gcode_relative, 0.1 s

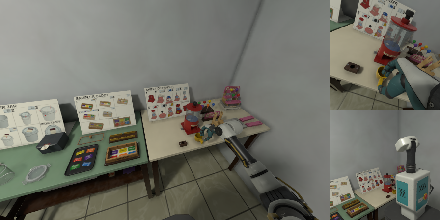R 501 -427 84, 4 27 -96, 99 -11 1, 33, tips 15 23 124, 23 71 125, 6 71 126, -10 40 66, -21 39 59. Base. Camera 89 -30 681, 78 -22 -59, -27 -96 0

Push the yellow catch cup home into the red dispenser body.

G91 G1 X-0.4 Y-0.1 Z0.6 A2.6 B-1.0 C-6.7 S33.7
